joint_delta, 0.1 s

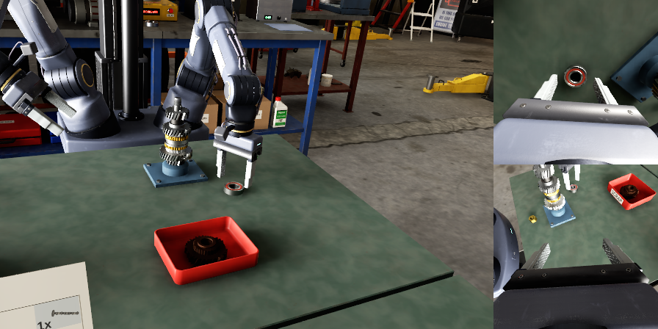R joints 28 10 4 101 33 69 70, 439 -259 967, 27 72 -64, 94 -35 0, 105. L joints -29 52 -30 70 4 66 129, 578 115 840, 0 0 -100, -85 -52 0, 71. Torso joints 402. Base. Camera 1486 -346 1362, -79 43 -43, 43 90 10

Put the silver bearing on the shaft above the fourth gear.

R500500500500500500500500 L503505501504502490498500 B500500500
